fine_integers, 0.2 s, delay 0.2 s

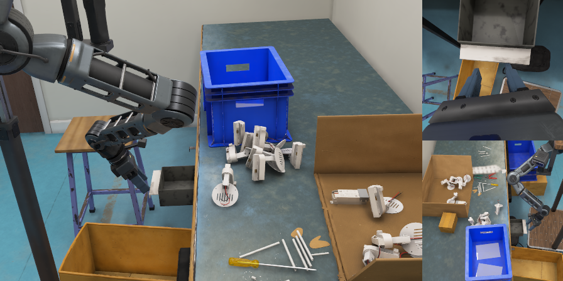R 427 368 41, 44 19 -88, 40 -92 0, 54. Camera 867 -854 881, -15 87 -48, 99 14 -5
42671,36764,4140,-28891,-6002,-7297,5351

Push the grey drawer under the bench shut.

50559,38230,3943,-28938,-4000,-9253,5445
